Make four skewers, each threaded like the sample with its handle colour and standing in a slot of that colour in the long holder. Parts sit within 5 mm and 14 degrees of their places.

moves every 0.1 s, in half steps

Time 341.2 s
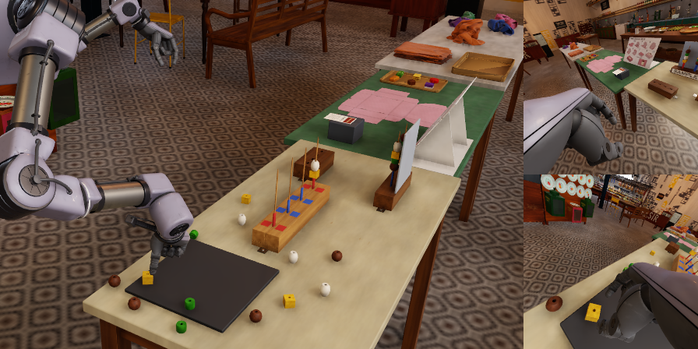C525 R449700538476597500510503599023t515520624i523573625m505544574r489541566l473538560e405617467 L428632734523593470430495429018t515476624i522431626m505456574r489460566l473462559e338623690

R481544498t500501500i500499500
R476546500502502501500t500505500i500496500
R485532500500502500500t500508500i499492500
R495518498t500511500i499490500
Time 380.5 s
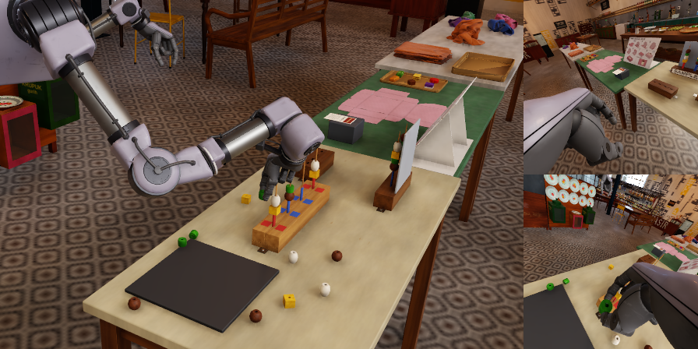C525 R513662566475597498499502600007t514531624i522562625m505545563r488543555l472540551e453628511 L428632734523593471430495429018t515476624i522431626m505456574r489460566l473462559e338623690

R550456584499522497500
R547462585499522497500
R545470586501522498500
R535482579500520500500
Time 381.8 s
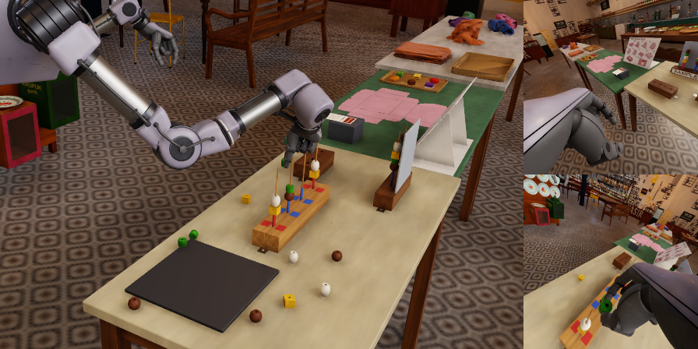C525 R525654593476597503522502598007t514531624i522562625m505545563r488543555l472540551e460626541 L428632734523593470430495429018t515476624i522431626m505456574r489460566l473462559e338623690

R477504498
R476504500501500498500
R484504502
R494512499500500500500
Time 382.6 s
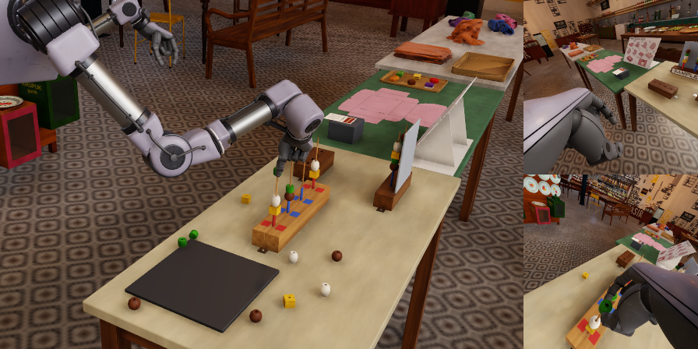C525 R521660593476597503522502598007t514531624i522562625m505545563r488543555l472540551e455630540 L428632734523593470430495429018t515476624i522431626m505456574r489460566l473462559e338623690

R500574500
R500564500
R500542500t502505499i500495499
R500520500t501502500i500498500
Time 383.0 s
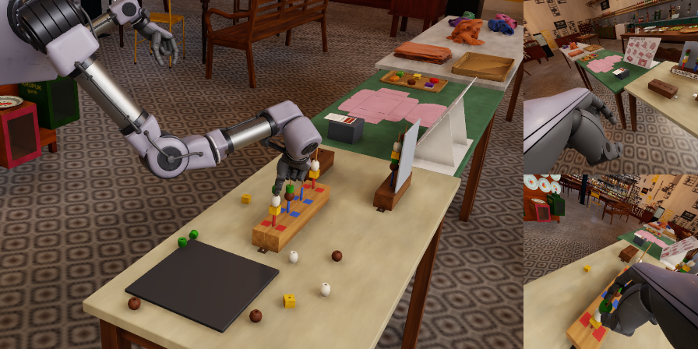C525 R521675593476597503522502598007t514531624i522562625m505545563r488543555l472540551e454632541 L428632734523593470430495429018t515476624i522431626m505456574r489460566l473462559e338623690

R500508500t500499500i500501500
hold
Rt500499500
R500500500t500499500i500501500
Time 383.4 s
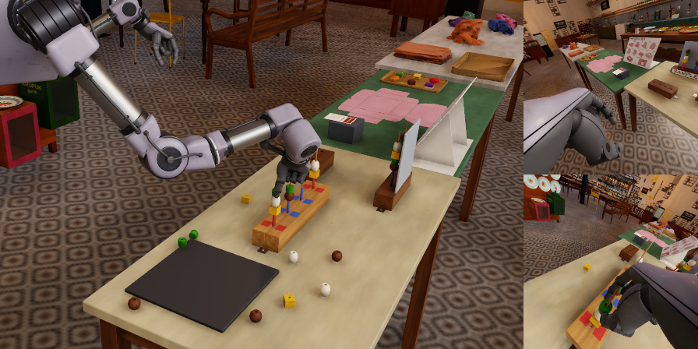C525 R521676593476597503522502598010t514529624i522564625m505545563r488543555l472540551e454632541 L428632734523593470430495429018t515476624i522431626m505456574r489460566l473462559e338623690

Rt500498500i500502500
hold
Rt500498500m500499502r500499502l500499502
R500496500t500498500i500501500m500499506r500499505l500499504
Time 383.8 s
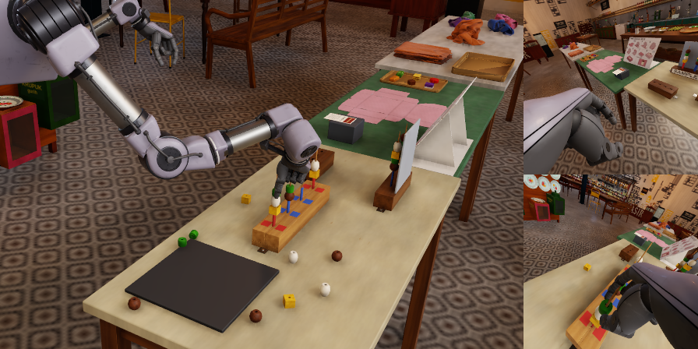C525 R521676593477597503522502598012t514528624i522566625m505545563r488543555l472540551e453632541 L428632734523593470430495429018t515476624i522431626m505456574r489460566l473462559e338623690

R501480498500502500500t501495500i501505500m500499508r500498508l501498505
R508466493500506500500t501493500i501507500m500499507r500498506l500499505
R521470472500516500500m500500506r500499505l500499504
R535484450500528500500r500500503
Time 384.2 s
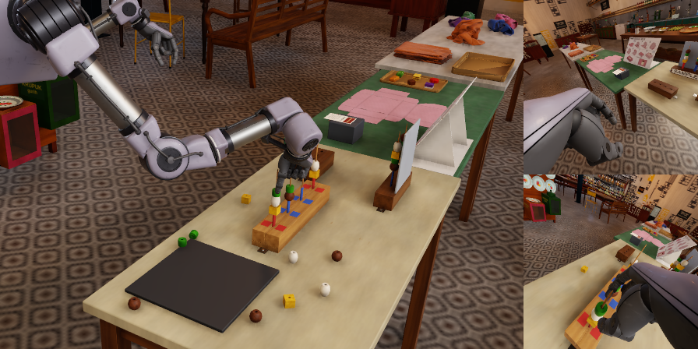C525 R523670591477597504527502596021t515521624i523572625m505543572r489540564l473538558e454632538 L428632734523593470430495429018t515476624i522431626m505456574r489460566l473462559e338623690

R533506431500536500500
R521522424500538500500l500500501
R511532422500538500500
R507536420500540500500
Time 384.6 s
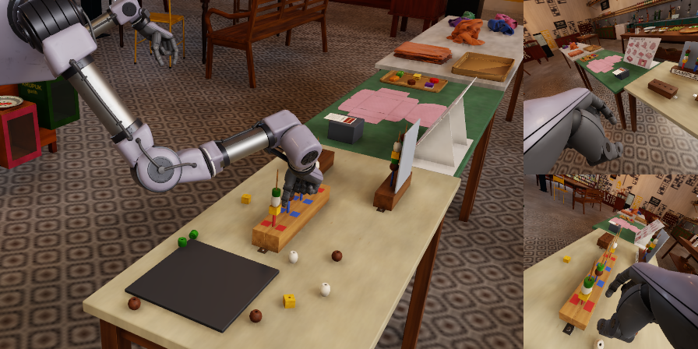C525 R528674576478597510552503586023t515520624i523573625m505543574r489540566l473538559e451633524 L428632734523593470430495429018t515476624i522431626m505456574r489460566l473462559e338623690

R504538423500540500500
R500538426500540500500
R500538426501538498500
R499538423501540498500
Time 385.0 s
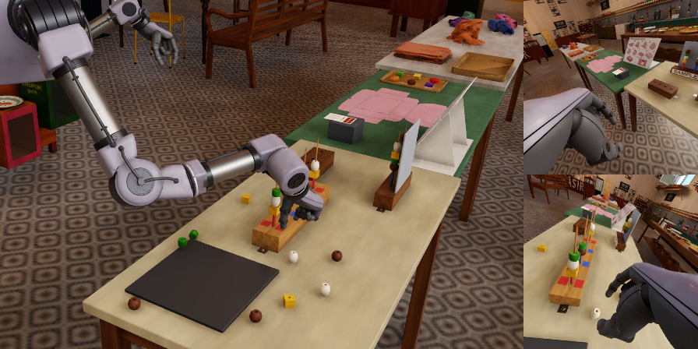C525 R528682560482597516574502567023t515520624i523573625m505543574r489540566l473538560e443634508 L428632734523593470430495429018t515476624i522431626m505456574r489460566l473462559e338623690

R499538425500540500500
R499536429500538500500
R500536432500538500500
R499536429500540500500
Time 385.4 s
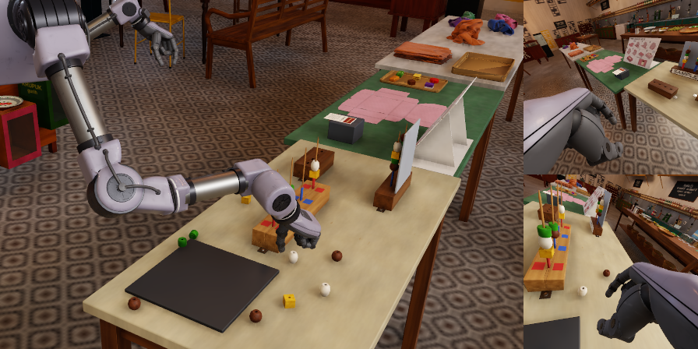C525 R528689545487597521590502543023t515520624i523573625m505543574r489540566l473538560e436633498 L428632734523593470430495429018t515476624i522431626m505456574r489460566l473462559e338623690

R496536430500540500500
R496534430499540497500
R497532433499538497500
R498532436500538500500
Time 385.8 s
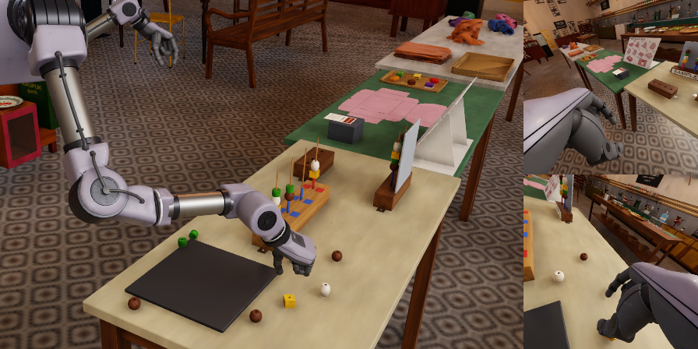C525 R528696532493597523598502520023t515520624i523573625m505543574r489540566l473538560e430632491 L428632734523593470430495429018t515476624i522431626m505456574r489460566l473462559e338623690

R499530443500534500500
R500522456500526500500
R499516469498518499500
R502508481498512499500
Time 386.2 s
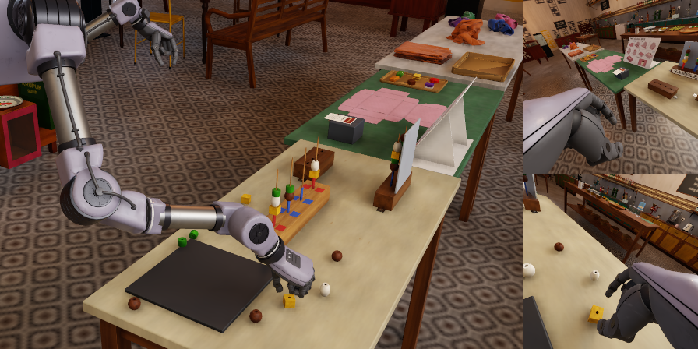C525 R528701521499597525600502497023t515520624i523573625m505543574r489540566l473538560e427632490 L428632734523593470430495429018t515476624i522431626m505456574r489460566l473462559e338623690

R500506491
hold
hold
hold
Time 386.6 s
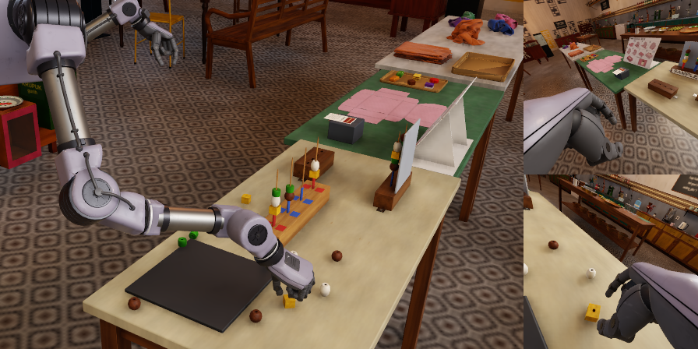C525 R528702520499597524600502494023t515520624i523573625m505543574r489540566l473538560e427633490 L428632734523593470430495429018t515476624i522431626m505456574r489460566l473462559e338623690

R498524510500502500500
R495544520t500501500
R494546524t500505500i500497500
R498534514500502500500t500508500i499493500
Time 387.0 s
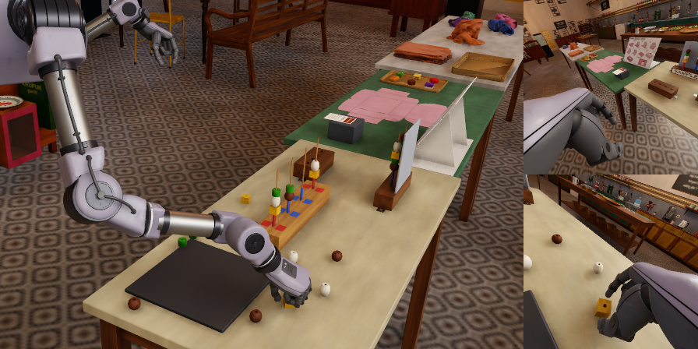C525 R527709523499597525600502493021t515521624i523572625m505543574r489540566l473538560e427636496 L428632734523593471430495429018t515476624i522431626m505456574r489460566l473462559e338623690

R500518504t500511500i499490500
R499506502t500501500i500497500
Rt501504499i500497499m500500499r500500499l500500499
Rt501507498i500494498m500500497r500500497l500500497
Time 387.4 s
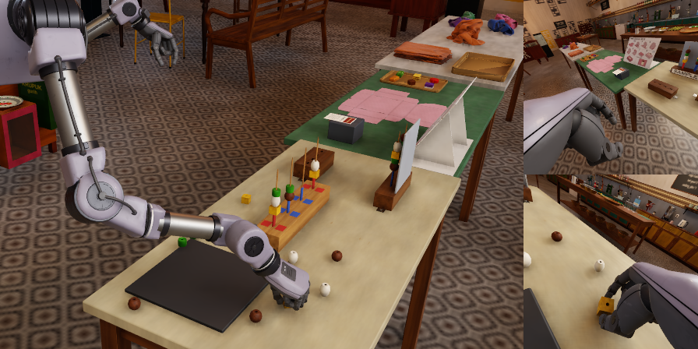C525 R527711523500597525600502492011t515528624i522565625m505543573r489540565l473538559e427637498 L428632734523593470430495429018t515476624i522431626m505456574r489460566l473462559e338623690

Rt500509498i499493498
Rm500500497r500500497
R500496500t501506499m500500497r500500497l500500498
R501476503m500500497l500500498
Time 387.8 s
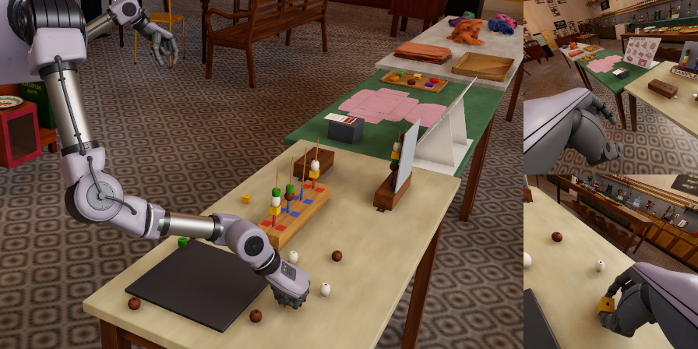C525 R527710524500597525600502492009t514530624i522564625m505544569r489540561l473538556e427637498 L428632734523593470430495429018t515476624i522431626m505456574r489460566l473462559e338623690

R502454510500496500500m500500497r500500497l500500498
R503438532500490500500m500500497r500501497l500500498
R507430558500482500500
R509432578500476500500i499493499m500500497r500501498l500501498
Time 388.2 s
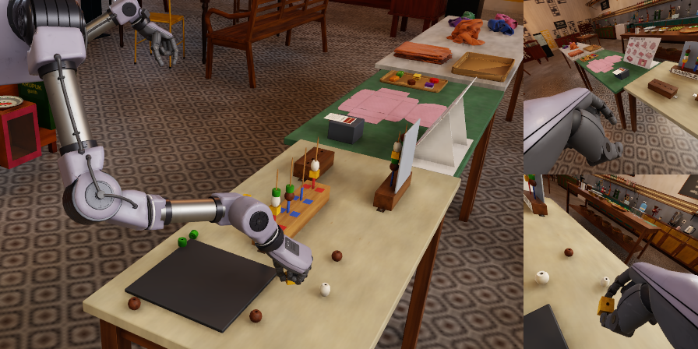C525 R528697532498597524600502501009t515530624i522564625m505544566r488541558l473538554e427636495 L428632734523593470430495429018t515476624i522431626m505456574r489460566l473462559e338623690

R510436590500472500500
R510442594500472500500t501507499m500501498r500501498l500501498
R510446594500472500500
R511446597502470501500t501509498i499492498m500501499r500501499l500501499
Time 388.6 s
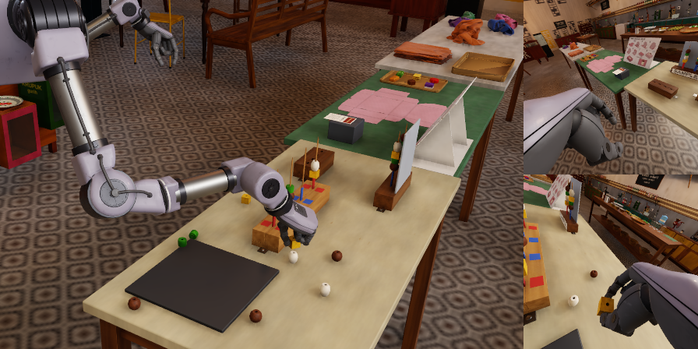C525 R530685552493597523598502521009t515530624i522564625m505544564r488542556l473539552e432638504 L428632734523593470430495429018t515476624i522431626m505456574r489460566l473462559e338623690

R511446597501470503500
R510448594499472502500
R510450594500472500500
R509448596500470500500
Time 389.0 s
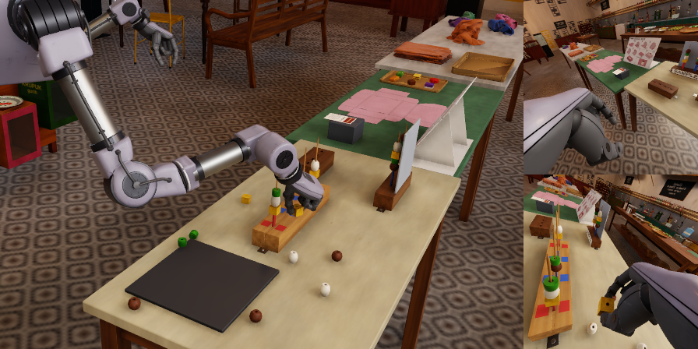C525 R532674572488597521591502541009t514530624i522564625m505545563r488543556l472539551e440639519 L428632734523593471430495429018t515476624i522431626m505456574r489460566l473462559e338623690

R509446598500470500500
R511446597500472500500t503508498m500500499l500501499
R509450596500472500500
R509448596500470500500
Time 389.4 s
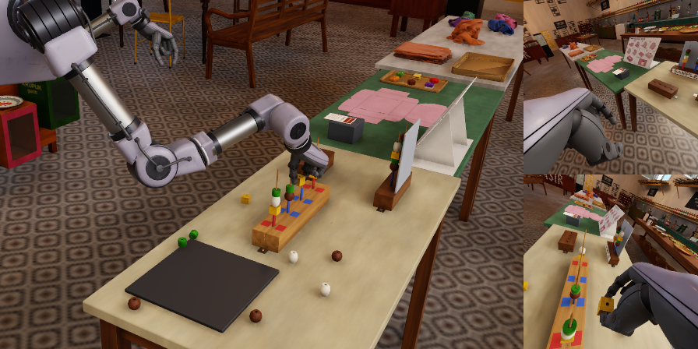C525 R534663592485597518580502560009t515530624i522564625m505545562r488543556l472540551e448636538 L428632734523593471430495429018t515476624i522431626m505456574r489460566l473462559e338623690

R508450594500472500500
R507456582500476500500
R505468566500482500500
R502478545500486500500
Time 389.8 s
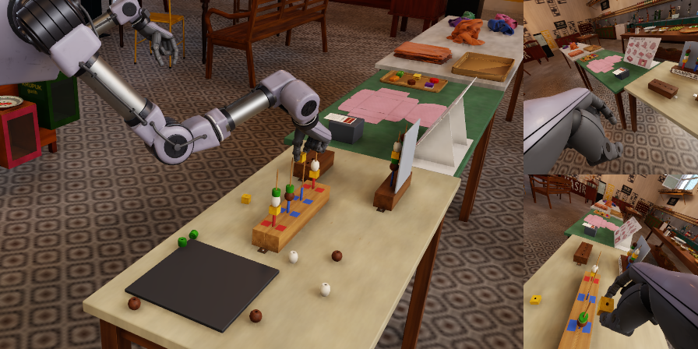C525 R535655608482597515569502572009t515530624i522564625m505545562r488543556l472540550e455628553 L428632734523593471430495429018t515476624i522431626m505456574r489460566l473462559e338623690

R501486527500492500500
R501494512
R500498504
hold
hold
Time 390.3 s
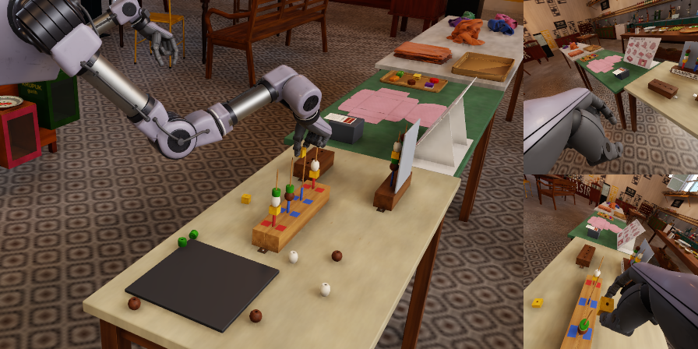C525 R535654610481597514568502574009t515530624i522564625m505545562r488543556l472540550e456626557 L428632734523593470430495429018t515476624i522431626m505456574r489460566l473462559e338623690

R487502505502498501500
R476504509503498503500
R476504509503500503500
R486504507504500502500
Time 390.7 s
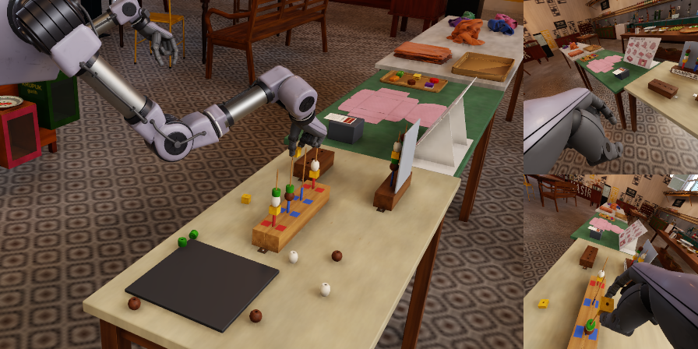C525 R532654612480597515567502574009t515530624i522564625m505545562r488543556l472540550e454628557 L428632734523593470430495429018t515476624i522431626m505456574r489460566l473462559e338623690

R496510505
R499524502
R497538501
R498552499
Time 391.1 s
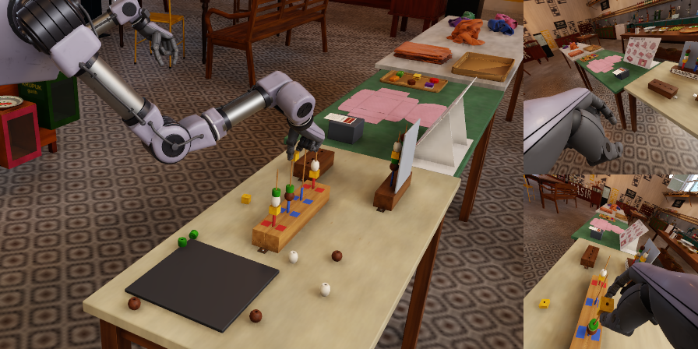C525 R531659612480597516567501574009t515530624i522564625m505545562r488543556l472540550e452629556 L428632734523593470430495429018t515476624i522431626m505456574r489460566l473462559e338623690

R498572499
R500586500
R500570500
R500546500t501506499i500494498
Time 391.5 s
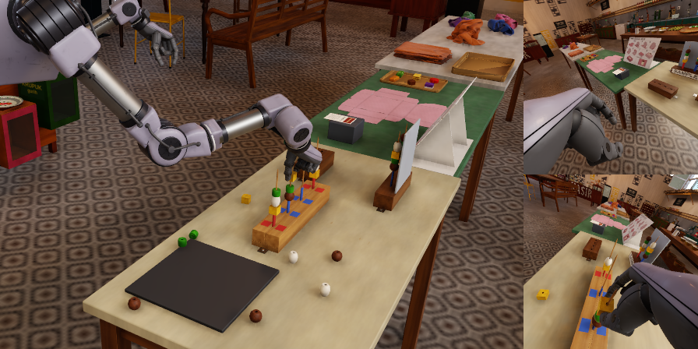C525 R531674612479596517567502574009t515530624i522564625m505545562r488543556l472540550e451631556 L428632734523593470430495429018t515476624i522431626m505456574r489460566l473462559e338623690

R500524500t500502500i500498500
R500510500t500499500i500501500
hold
Rt500499500i500501500
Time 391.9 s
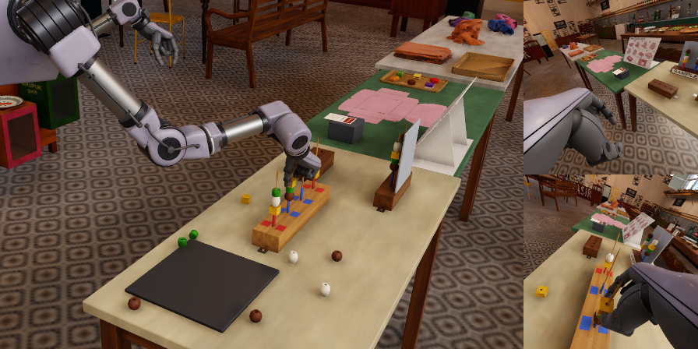C525 R531677612480597517567501574011t515529625i522566626m505545562r488543556l472540550e451631556 L428632734523593470430495429018t515476624i522431626m505456574r489460566l473462559e338623690

Rt500499500i500501500
Rt500497500i500503500
hold
Ri500501500m500499504r500499503l500499503
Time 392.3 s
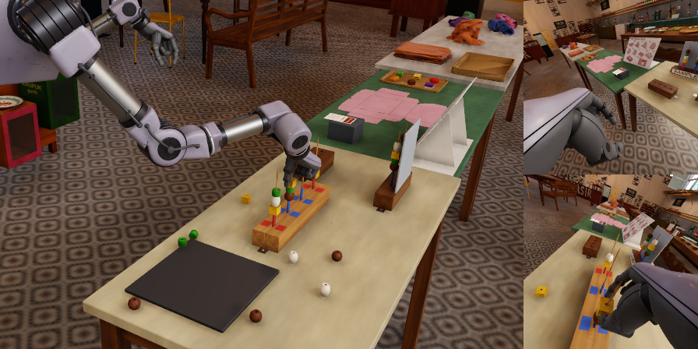C525 R531677612480597517567501574015t515526625i522568626m505545562r488543556l472540550e451631556 L428632734523593470430495429018t515476624i522431626m505456574r489460566l473462559e338623690

R500498500m500498507r500499505l500499504
R502482496t500496500i500503500m500499509r500499505l500499504
R503464488t500492500i501507500r500499506l500499505
R511464461t500492500m500501505r500499505l500499504
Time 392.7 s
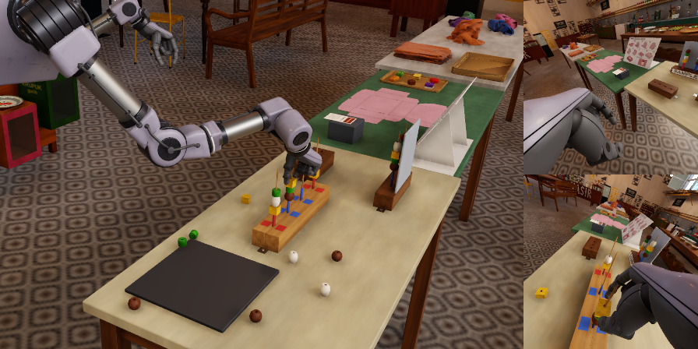C525 R531675612480597517567501574017t515524625i522569626m505543570r488541561l473539554e451631555 L428632734523593470430495429018t515476624i522431626m505456574r489460566l473462559e338623690

R513476431r500499504l500499504
R506496408i500502500m500500502
R493514398
R484528394r500500501
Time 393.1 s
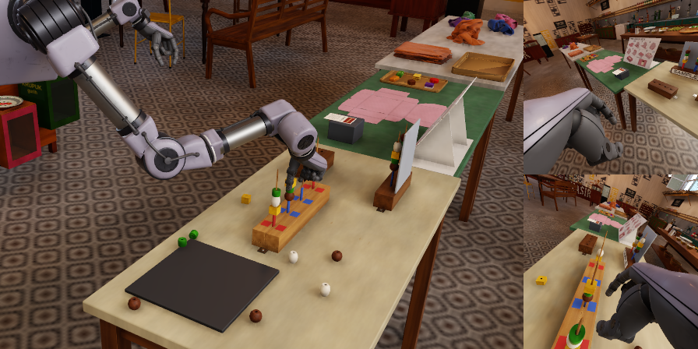C525 R532672594480597516567501574027t515517624i523575626m505544574r489540565l473538559e451634540 L428632734523593470430495429018t515476624i522431626m505456574r489460566l473462559e338623690

R480532393499498502500
R479534394
R478534398
R476536397500500500500
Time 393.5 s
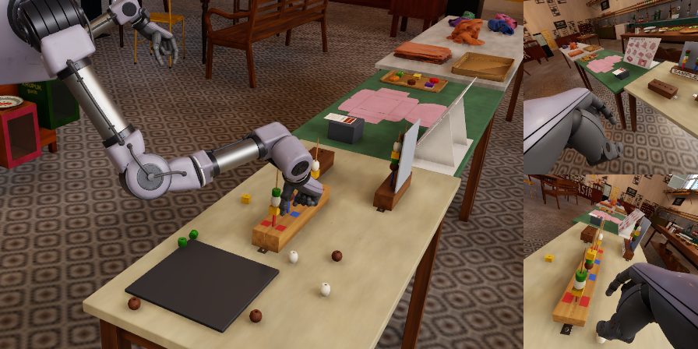C525 R528679572480597516566502575027t515517624i523576626m505543574r489540566l473538559e446635519 L428632734523593470430495429018t515476624i522431626m505456574r489460566l473462559e338623690

R476536397
R476536397500498500500
R478536398
R478536398
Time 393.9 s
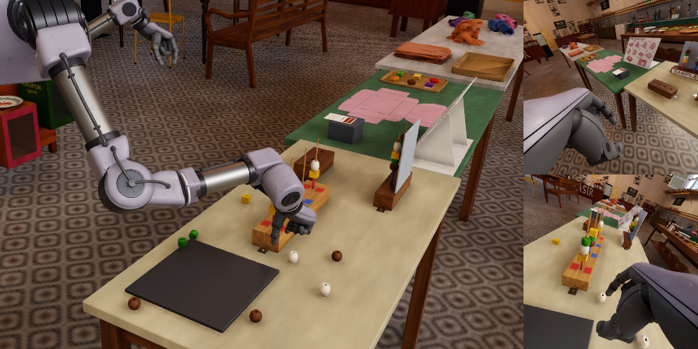C525 R523686551480597515566502575027t515517624i523576626m505543574r489540566l473538559e441631498 L428632734523593470430495429018t515476624i522431626m505456574r489460566l473462559e338623690

R477536395
R476536397498500499500
R476536397
R475536399500498500500
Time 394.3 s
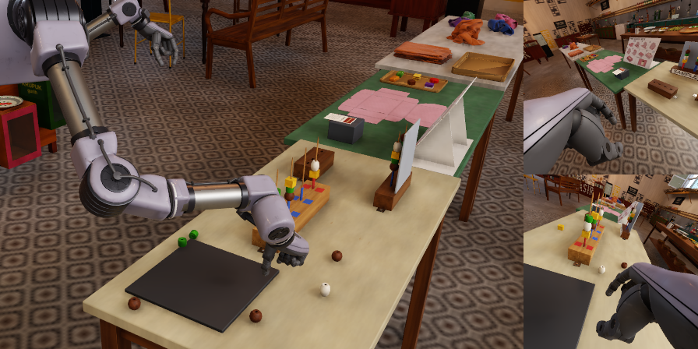C525 R517694529480597515566502575027t515517624i523576626m505543574r489540566l473538559e438623483 L428632734523593470430495429018t515476624i522431626m505456574r489460566l473462559e338623690

R477534400
R481528415
R486522434
R489516456
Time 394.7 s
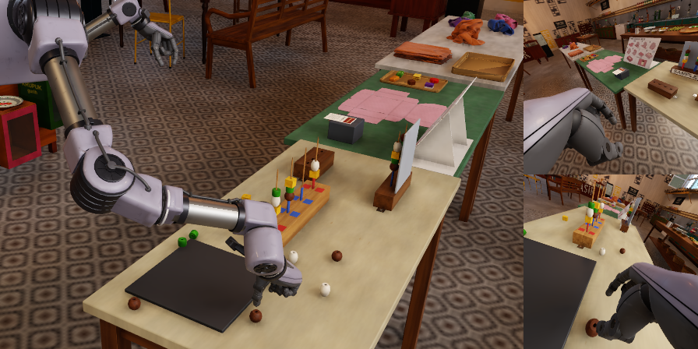C525 R514700513480597515565502576027t515517624i523576626m505543574r489540566l473538559e437616476 L428632734523593470430495429018t515476624i522431626m505456574r489460566l473462559e338623690

R493510471
R498506486
hold
hold
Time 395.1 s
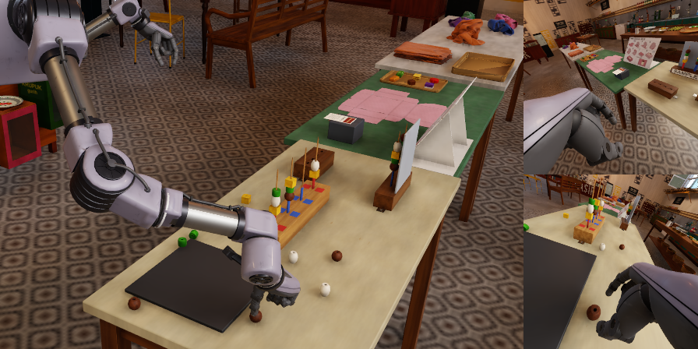C525 R512702507480597515565502576027t515517624i523576626m505543574r489540566l473538559e438616476 L428632734523593470430495429018t515476624i522431626m505456574r489460566l473462559e338623690

hold
R491524505
R484544511t500502500i500498500
R482546512t500506500i499494500
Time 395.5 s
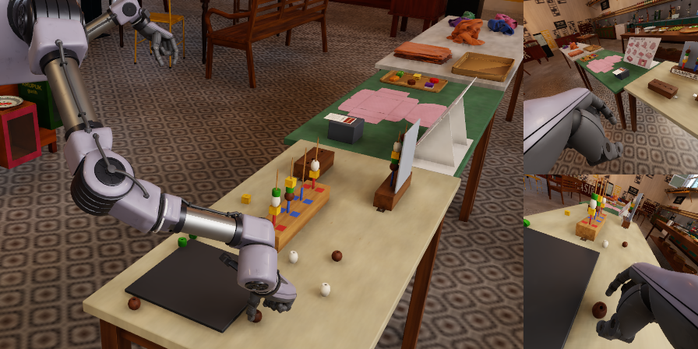C525 R511706508480597515565502576027t515517625i523575626m505543574r489540566l473538559e437619478 L428632734523593470430495429018t515476624i522431626m505456574r489460566l473462559e338623690

R489532506t500509500i499491500
R497518501t500510500i499494500
Rt500504500i499494500
R499500502t500504500i500496500
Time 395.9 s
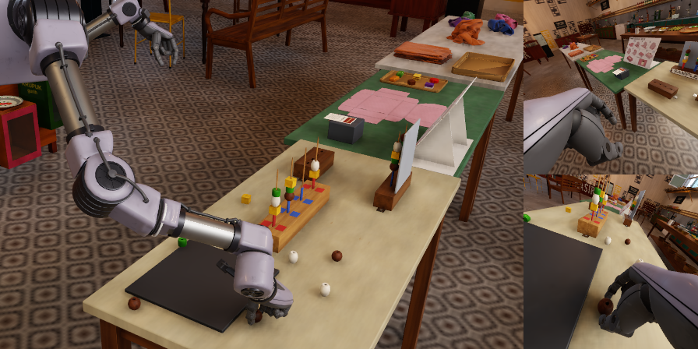C525 R510711509480597515565502576013t515527625i522567626m505543574r489540566l473538559e436622481 L428632734523593470430495429018t515476624i522431626m505456574r489460566l473462559e338623690

Rt500502499i499495499r500500499
Rt501508498i500492498m500500497r500500497l500500498
Ri499492497
R500496500t501510498i499491498m500500497r500500497l500500497
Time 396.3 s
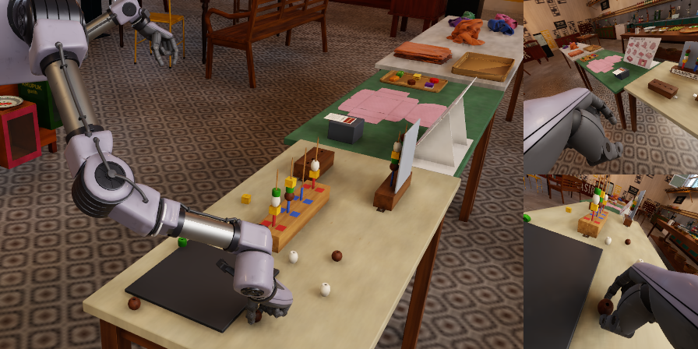C525 R509711509480597515565502576011t515528624i522565626m505544572r489540564l473538558e436622481 L428632734523593470430495429018t515476624i522431626m505456574r489460566l473462559e338623690

R502478501m500500497r500500497
R504456506m500500497l500500498
R507438529m500500497r500500497l500500498
R510432555t502507498i499492497m500500497r500500497l500500498
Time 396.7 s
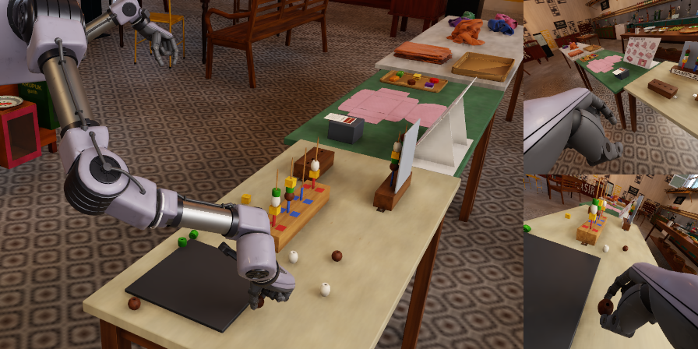C525 R510703511480597514565502576010t514528624i522564626m505544568r489540561l473538555e435617475 L428632733523593470430495429018t515476624i522431626m505456574r489460566l473462559e338623690

R515434575t502506499i499494498m500500497l500501498
R517436584t503505499i500495498r500501498l500501498
R517442589t503508498i500494498m500501498
R518446587500500500500t502509498i499492498r500501499l500501499
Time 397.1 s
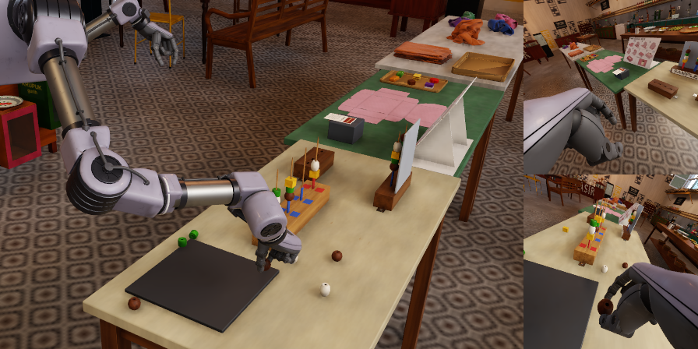C525 R514688531480597514565502576011t515528624i522565625m505544565r488541558l473539553e436617476 L428632734523593470430495429018t515476624i522431626m505456574r489460566l473462559e338623690

R519444590m500501498r500501499l500501499
R518448587l500501499
R516448591r500501499
R516448591
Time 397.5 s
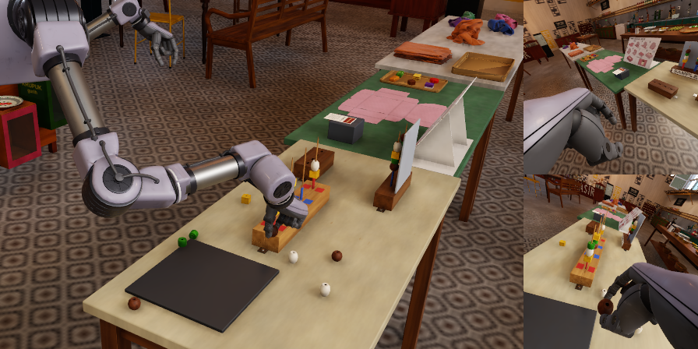C525 R517678547480597514565502576011t515528624i522564626m505545563r488542557l472540552e439625486 L428632734523593471430495429018t515476624i522431626m505456574r489460566l473462559e338623690

R518446591
R520448588
R519448590
R517450589
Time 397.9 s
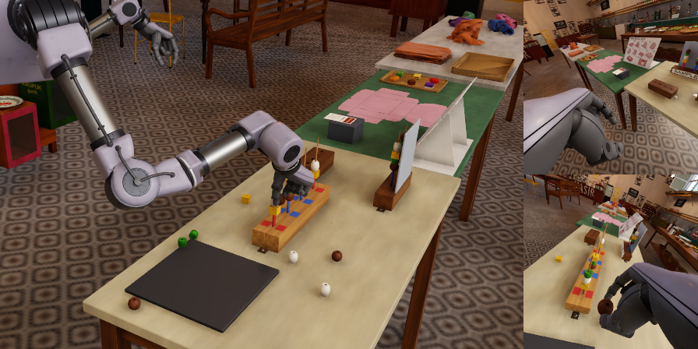C525 R521667565480597514565502576011t515528624i522564626m505545563r488543556l472540552e444632505 L428632734523593471430495429018t515476624i522431626m505456574r489460566l473462559e338623690

R516448592
R516450591499500502500
R512460576
R510468561
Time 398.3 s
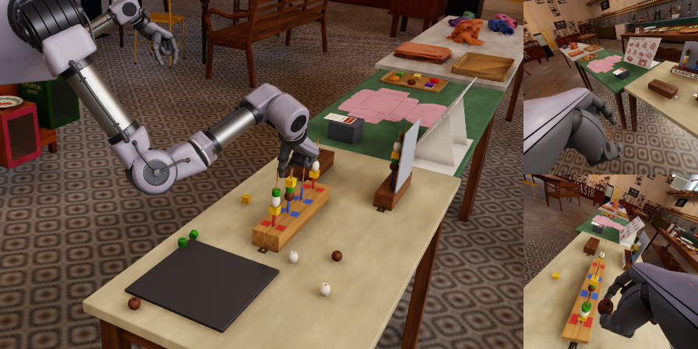C525 R524657584479597514565503576011t515528624i522564626m505545563r488543556l472540552e449635526 L428632734523593471430495429018t515476624i522431626m505456574r489460566l473462559e338623690

R505478542
R503488528
R501494513
hold
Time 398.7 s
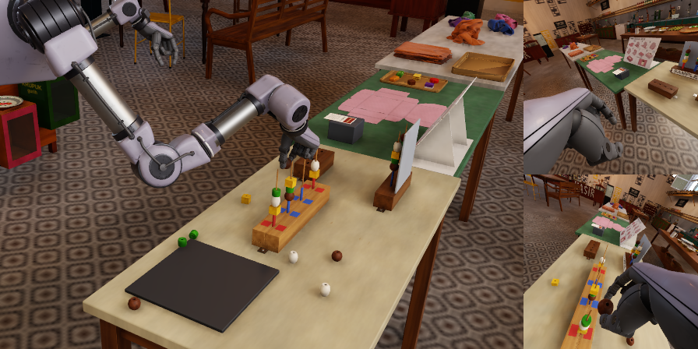C525 R525654590479597514565503576011t515528624i522564626m505545563r488543556l472540552e451634535 L428632734523593470430495429018t515476624i522431626m505456574r489460566l473462559e338623690

hold
hold
R486502507499500502500
R475504513498500504500
R476506514
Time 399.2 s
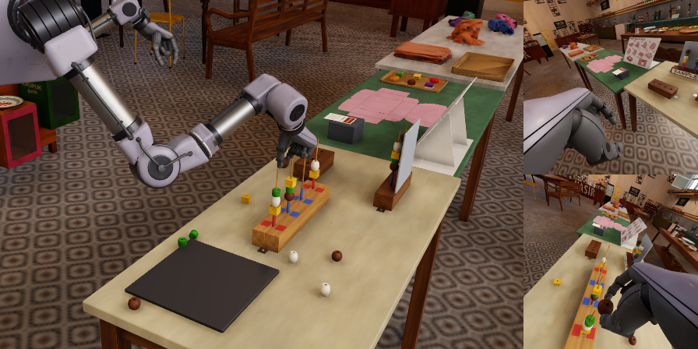C525 R523654591478597514565504576011t515528624i522564626m505545563r488543556l472540552e449635536 L428632734523593470430495429018t515476624i522431626m505456574r489460566l473462559e338623690

R485506509499500502500
R494512504
R497520501
R500530500
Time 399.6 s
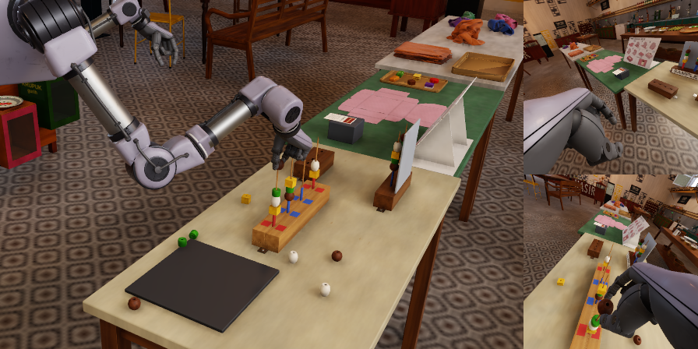C525 R521656593477596513565505576011t515528624i522564626m505545563r488543556l472540552e447636537 L428632734523593470430495429018t515476624i522431626m505456574r489460566l473462559e338623690

R500536500
R500548500
R500554500
R498546499
